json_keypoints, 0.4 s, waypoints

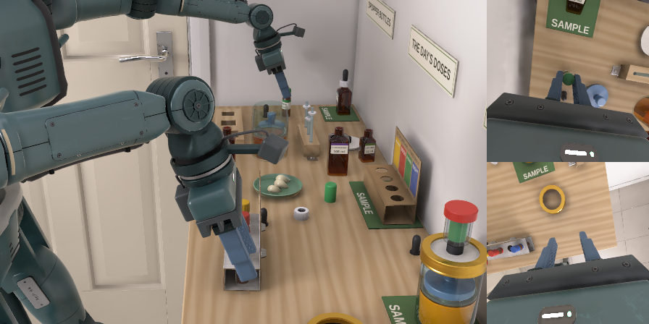R 448 -353 165, 34 -1 -94, -3 -100 0, 44. L 582 567 68, 35 -2 -94, -3 -100 0, 20. Base. Camera 429 -1000 589, 2 91 -42, 100 -3 0
{"right": {"points": [406.8, -352.3, 277.1, 449.1, -321.4, 164.5, 447.2, -385.4, 164.5]}, "left": {"points": [540.0, 568.6, 180.5, 581.0, 546.8, 68.1, 582.3, 586.7, 67.9]}, "base": [0.0, 0.0, 0.000]}

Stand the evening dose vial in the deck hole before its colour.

{"right": {"points": [407.3, -351.8, 277.4, 449.6, -321.0, 164.7, 447.7, -385.0, 164.7]}, "left": {"points": [538.3, 560.2, 306.4, 579.4, 541.0, 193.9, 580.6, 575.9, 193.8]}, "base": [0.0, 0.1, 0.000]}
